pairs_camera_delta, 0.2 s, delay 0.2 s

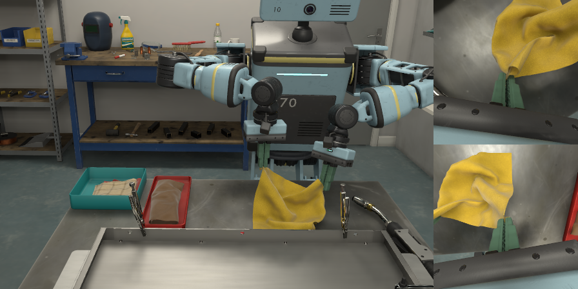R 131 51 1250, -2 93 36, -99 3 -12, 2. L 314 121 1278, -21 97 14, -71 -25 66, 4. Base. Camera 659, 1 -93 -36

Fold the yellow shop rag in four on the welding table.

R: position x=+2 y=+25 z=+56 rotation rx=+0.2 ry=+0.0 rz=-0.1 grip=+3 | L: position x=+0 y=+20 z=+46 rotation rx=-1.6 ry=-0.7 rz=+2.0 grip=+3 | base forward=+0 left=+0 turn_left=+0.0
